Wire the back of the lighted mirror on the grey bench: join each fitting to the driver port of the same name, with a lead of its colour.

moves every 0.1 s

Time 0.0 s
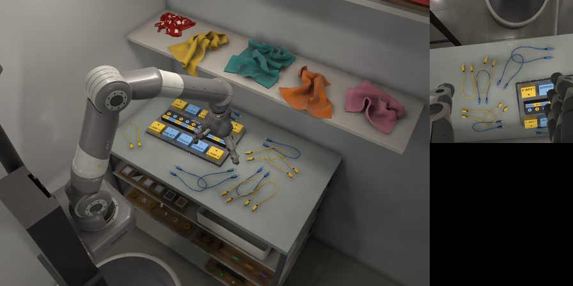C548 R506771490500600500427500569152t500408676i530590678m500590678r470590678e432658440

hold
B500500496
B500500486
B500500472
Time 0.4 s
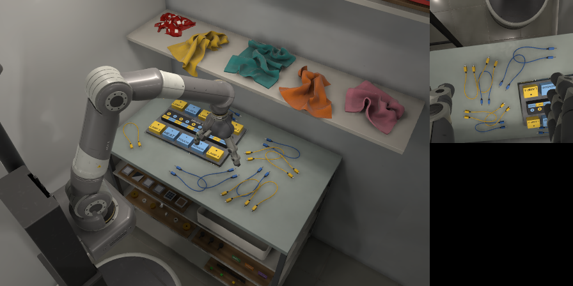C548 R508771486500600500429500571152t500408676i530590678m500590678r470590678e433658440

R501500499 B500500459
R501500498 B500500448
B500500439
B500500432
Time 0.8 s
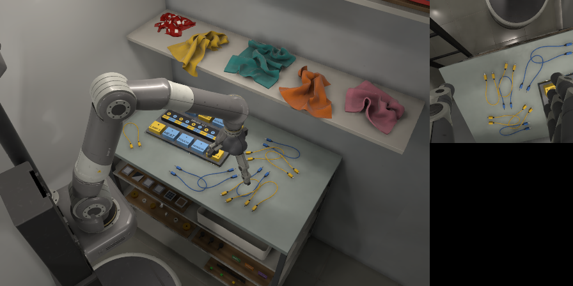C548 R518771469500600500440500580152t500408676i530590678m500590678r470590678e437658433

B500500428
B500500427
B500500429
R500500500 B500500432
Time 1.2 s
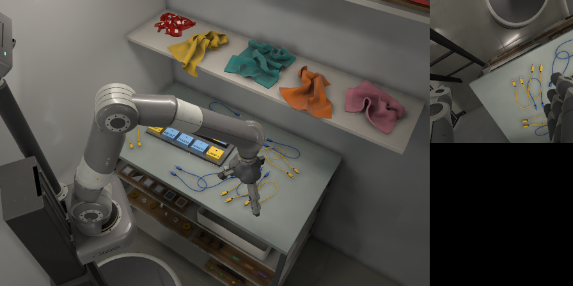C548 R528771439500600500459500591152t500408676i530590678m500590678r470590678e441658422

B500500438
B500500448
B500500459
B500500472
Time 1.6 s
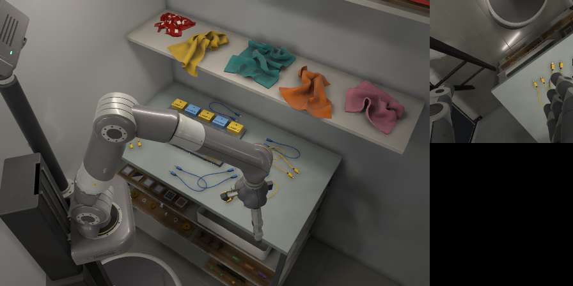C548 R531771416500600500475500597152t500408676i530590678m500590678r470590678e442658414

R500500501 B500500485
R500500502 B504500496
B516500500
R501500501 B531500501
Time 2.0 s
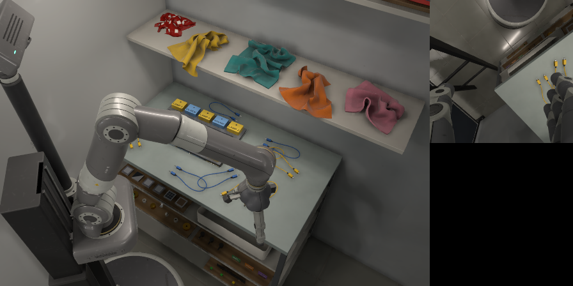C548 R534771414501600500478500597152t500408676i530590678m500590678r470590678e445658413

B544500500
B551500500
B552500500
B546500500
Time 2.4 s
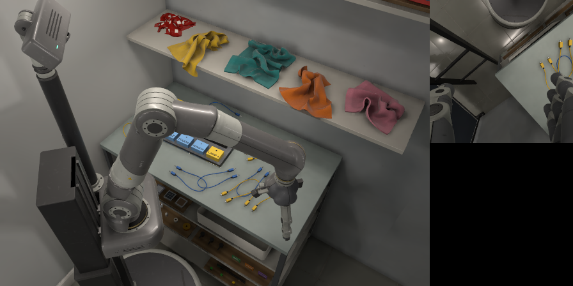C548 R557771419500600500478500597152t500408676i530590678m500590678r470590678e466658418

B536500500
B521500500
B506500503
B499500512
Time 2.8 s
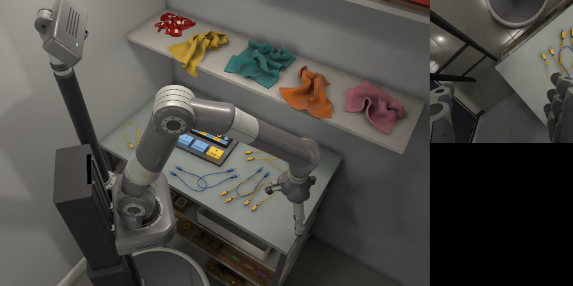C548 R564771421500600500477500597152t500408676i530590678m500590678r470590678e476658420

B499500526
B500500541
R501501502 B500500553
B500500562
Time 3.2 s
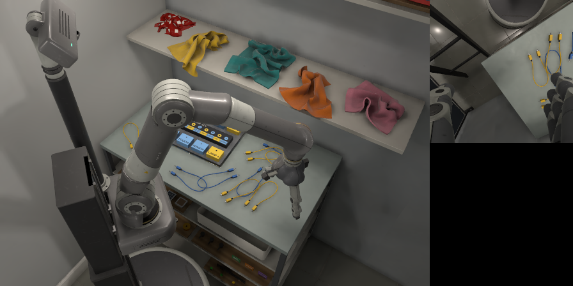C548 R563771437500600500466500594152t500408676i530590678m500590678r470590678e475658426

R499499501 B500500567
B500500570
B500500570
B500500568
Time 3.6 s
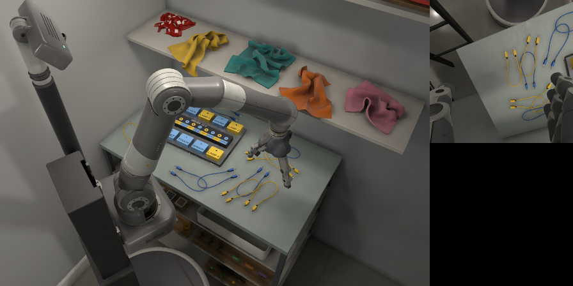C548 R554771470500600500445500583152t500408676i530590678m500590678r470590678e472658437

B500500562
B500500552
B500500540
B500500527
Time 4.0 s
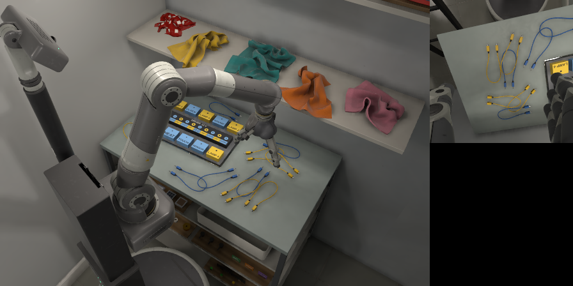C548 R545771488500600500433500574152t500408676i530590678m500590678r470590678e468658444

R501500499 B500500513
R501500498
hold
hold
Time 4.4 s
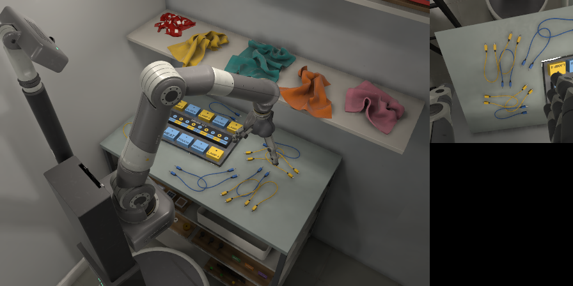C548 R544771489500600500432500574152t500408676i530590678m500590678r470590678e467658445

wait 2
Ri500504499r500504499
Ri500514494r500514494
Ri500522488r500522488
Ri500520488r500520488
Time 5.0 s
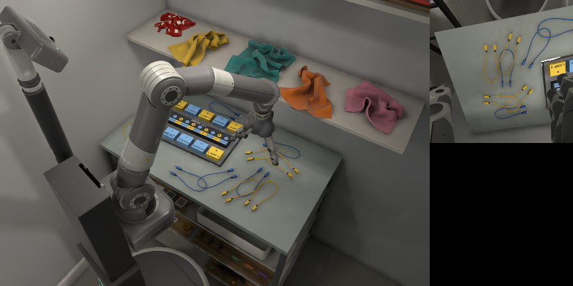C548 R544771489500600500432500574152t500408676i530603673m500590678r470603673e467658445

Ri500516489r500516489
Ri500514489r500514489
Ri500511491r500511491
Ri500507494r500507494
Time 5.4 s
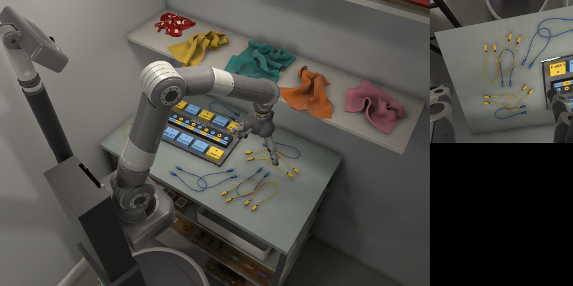C548 R544771489500600500432500574152t500407676i530622659m500590678r470622659e467658445

hold
R500502500
R500506500e500506500
R500511500e499512500
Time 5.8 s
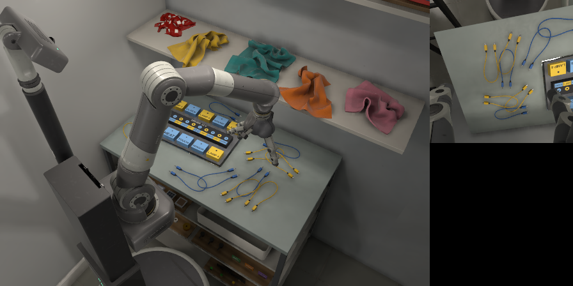C548 R544772489500600500432500574152t500407676i530625657m500590678r470625657e467659445

R500516500e499518500
R500520500e500520500
R500525500e502521500
R500524500e502521501
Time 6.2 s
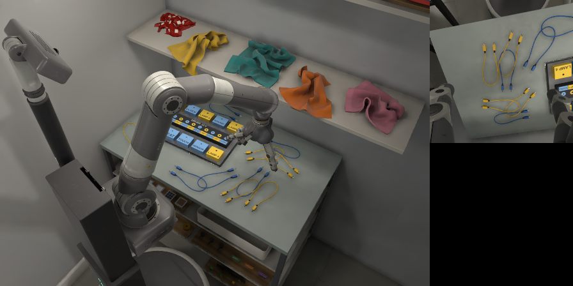C548 R544781489500600500432500574152t500407676i530625657m500590678r470625657e468667445

R500523500e501521501
R500521500e500520500
R500519499e499520499
R500520499e500520500
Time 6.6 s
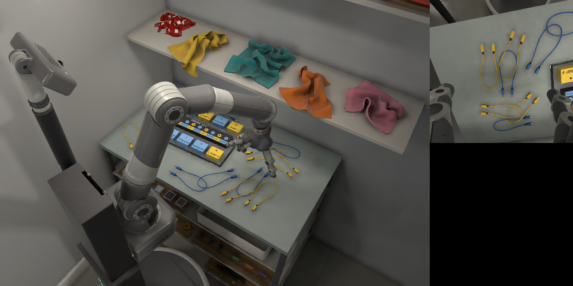C548 R544791489500600500432500574152t500407676i530625657m500590678r470625657e468676445

R500520500e500520500
R500520501e500520500
R500519500e499520500
R500519500e499520500
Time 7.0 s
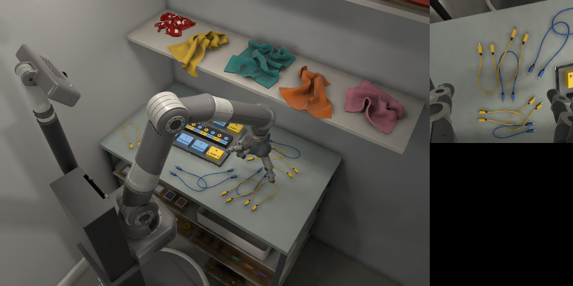C548 R544799489500600500432500574152t500407676i530625657m500590678r470625657e468685445

R500520500e500520499
R500520500e500520499
R500520499e500520500
R500520500e500520500
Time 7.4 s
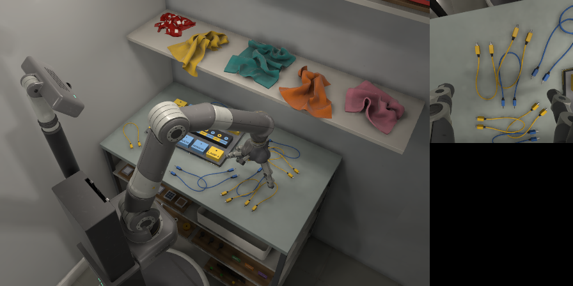C548 R544809489500600500432500574152t500407676i530625657m500590678r470625657e468694445

R500519500e500520500
R500520500e499520500
R500519500e499520500
R500516500e498519499
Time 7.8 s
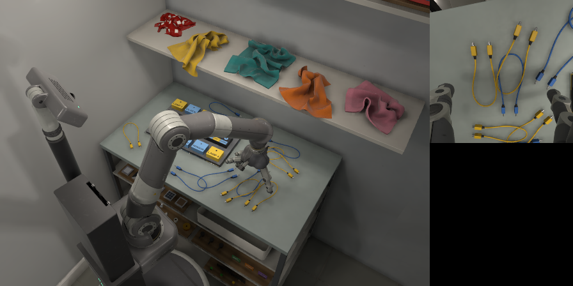C548 R544818489500600500432500574152t500407676i530625657m500590678r470625657e468703445

R500511500e498517498
R500506500e499510499
hold
hold
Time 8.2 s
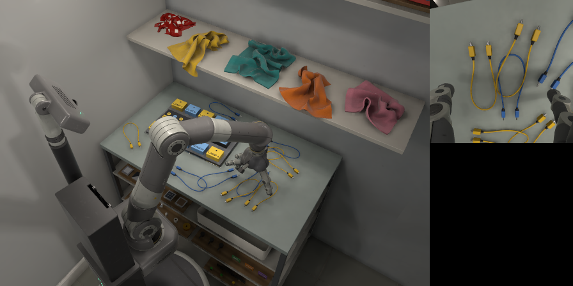C548 R544821489500600500432500574152t500407676i530625657m500590678r470625657e467708445

hold
hold
hold
R497500505501500499500t500508500m500492500
R494500512502499498500t500512500m500488500
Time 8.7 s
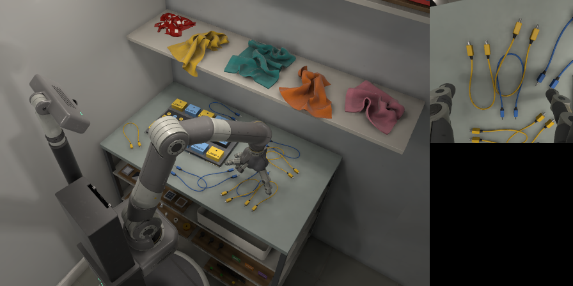C548 R543821491501600501432500574150t500412677i530625657m500585679r470625657e467708445

R489500520504498497500t500511500m500489500
R485501527506497497500t500509499m500490499
R483501532507497496500t500507499m500489499
R483501534507497495500t500507500m500489500
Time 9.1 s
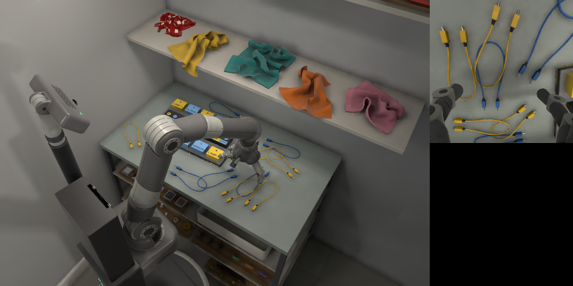C548 R538821502505599508430498571126t500422676i530625657m500572678r470625657e463707445

R484500534507497495500t500507500m500488500
R484501535507497496500t500507500m500488500
R486501535508497496500t500508500m500488500
R486502535508497496500t500508499m500488500
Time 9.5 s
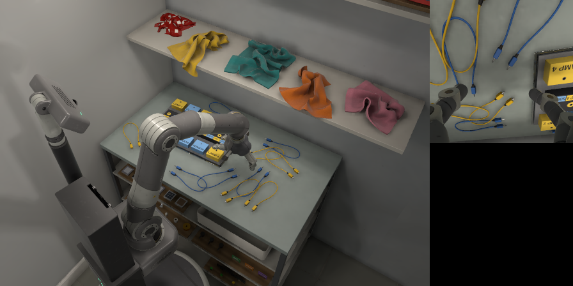C548 R531822520513597520426496567102t500431676i530625657m500556678r470625657e460706446

R486502535507497496500t500508500m500488499
R486502536507497496500t500509500m500488494
R487502536508497496500t500509500m500488488
R487502535508497496500t500510500m500487484
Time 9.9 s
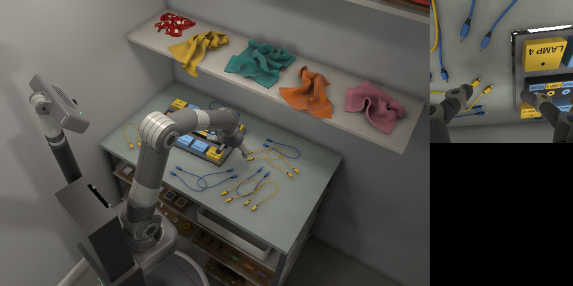C548 R525822536517593531423493563075t500441676i530625657m500540669r470625657e459706449

R486502535507497496500t500510500m500489488
R486502535507497496500t500510499m500490494
R487502535508497496500t500511492m500490498
R487502535508497496500t500512487m500494499
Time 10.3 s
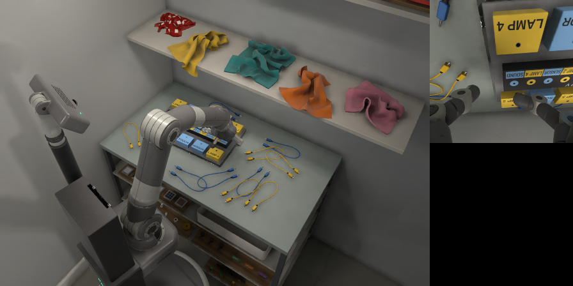C548 R520823552521588541420492559049t500454672i530625657m500527660r470625657e460708453

R486502536508498496500t500512484m500495500
R486502536508498497500t500512488m500498500
R487502535507497497500t500509493
R489502536506497497500t500507498
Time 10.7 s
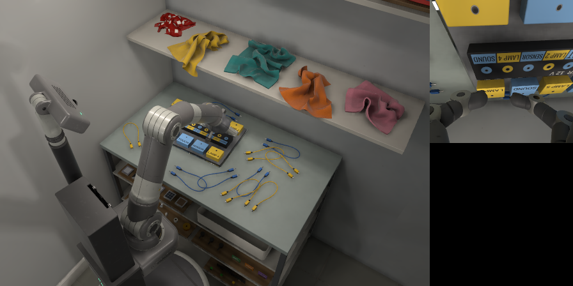C548 R515824566524583550418490556034t500467658i530625657m500524660r470625657e460710460

R489503536505498498500t500505500
R490502537504499499500t500505501
R490502536503498499500t500504500i500499501m500498499r500499501
R491502536503498499500t500505499i500496504m500494498r500496504
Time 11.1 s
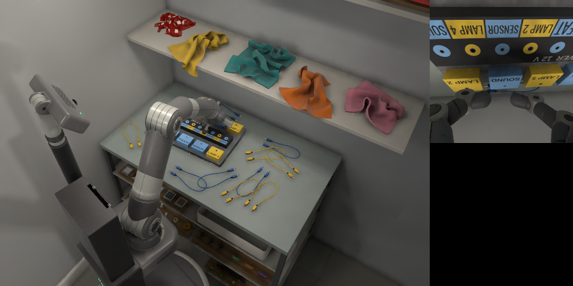C548 R510825585524580556415489552027t500473658i530625657m500523660r470625657e461714470

R491502536503499499500t500500499i500500501m500498500r500500501
R490502537502499499500t500501500i500501499m500502500
R490504537502498500500m500503501
R491506536r500501499
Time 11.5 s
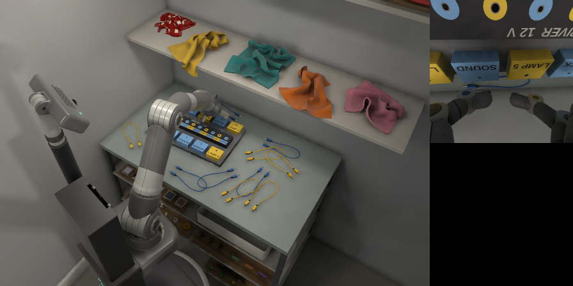C548 R506827602523578558415488550026t500474658i530623659m500523660r470623658e460721481

R491508535500499500500i500503497
R489509535499500500500i500503497r500502498e492521529
R490510535499500501500e493523529
R490511535498499502500
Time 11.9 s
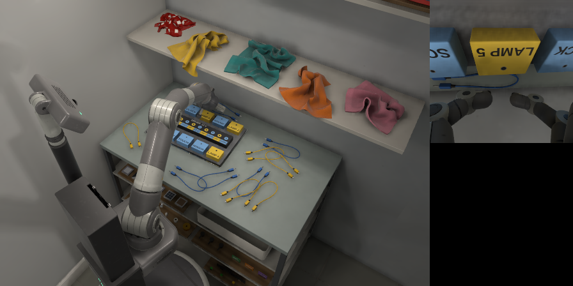C548 R502830616522579557414488550025t500474657i530622659m500523660r470623659e458730493

R491512532496499502500
R491513528495499503500
R493510521495500503500
R496507513497500502500
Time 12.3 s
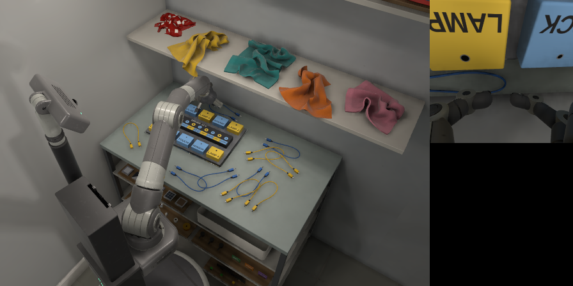C548 R499836629518585550415488551025t500474657i530622659m500523660r470623659e459743504

R497503506499499501500
hold
R501500500500500500500
hold
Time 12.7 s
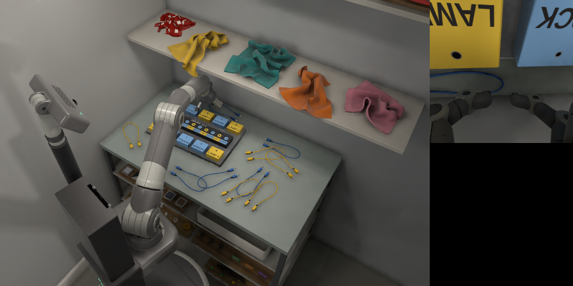C548 R498837630517585550414488550025t500474657i530622659m500523660r470623659e460746506

hold
R500503502
R500506505499500500500
R500510509498500501500
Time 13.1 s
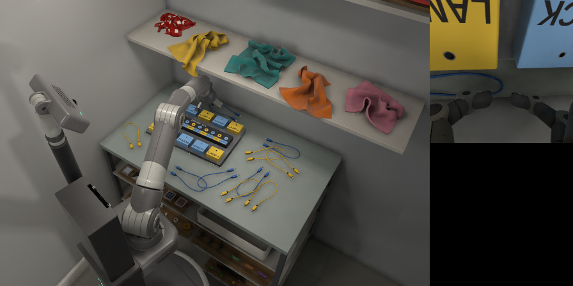C548 R498839631517586549414488550025t500474657i530622659m500523660r470623659e460748507

R500512510498499501500
R500512506
R500509503499500500500
R500504501
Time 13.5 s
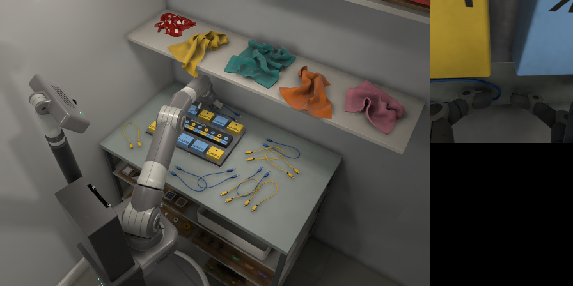C548 R498843634516587547414489550025t500474657i530622659m500523660r470623659e461754510

hold
hold
Rt500504501i500503497m500495500r500502498
hold
R500501500t500504501m500495500
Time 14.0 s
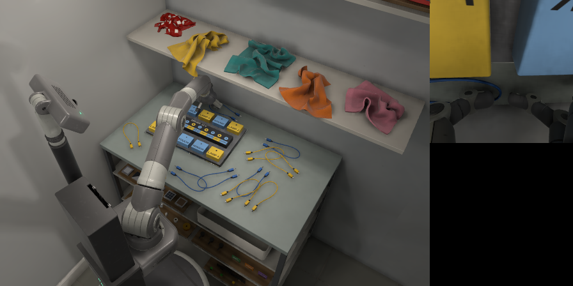C548 R498843634516587547414489550018t500478658i530622660m500519660r470622659e461754511

Rt500503500i500503497m500495500
Rt500503500m500495500
Rt500503500m500495500
Rt500503500m500495500
